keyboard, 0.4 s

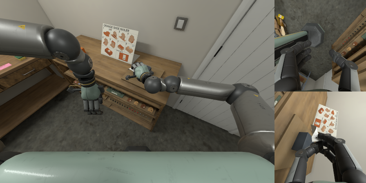R -7 376 472, -33 32 89, -12 -95 29, 0, tips 0 -3 144, 23 2 146, 0 9 147, -23 -2 143. L -199 423 223, 0 98 -21, 0 21 98, 50, tips 0 34 145, 23 -33 146, 0 -33 146, -23 -33 146. Base. Head 0 53. Camera 595, 0 80 60, 100 0 0

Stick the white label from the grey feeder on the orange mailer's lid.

R> d1 L> d1 x1 B 2 14 -0.5
